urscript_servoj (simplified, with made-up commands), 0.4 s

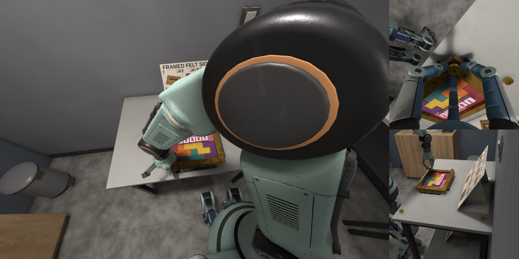R joints -48 19 124 -15 31 47, 240 297 55, 0 1 -100, 97 23 0, 26, tips 0 -21 146, 17 11 146, -19 9 146. Torso joints 203. Base. Camera 45 200 656, 52 -7 -85, -14 -99 0
servoj([-0.8395, 0.3312, 2.1644, -0.2618, 0.5325, 0.8219])
rq_move(208)
set_thumb([0.000, -0.021, 0.146])
set_index([0.017, 0.011, 0.146])
set_middle([-0.019, 0.009, 0.146])
set_torso([0.203])
set_base([0.000, 0.000, 0.0000])

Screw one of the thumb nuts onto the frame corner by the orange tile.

servoj([-0.8394, 0.3320, 2.1631, -0.2631, 0.5335, -0.1406])
rq_move(209)
set_index([0.017, 0.009, 0.145])
